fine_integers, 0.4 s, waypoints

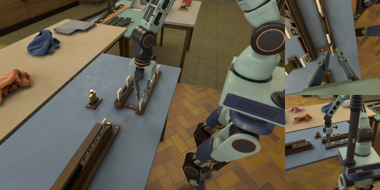R 414 182 92, 0 0 -100, -99 -17 0, 26. Base. Camera 149 693 612, 34 -67 -66, -88 -47 2
41397,18204,9176,-23982,20258,-50,2577,0,0,0

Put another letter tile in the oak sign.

41503,18201,6985,-23991,20267,-37,0,-1,-10,0
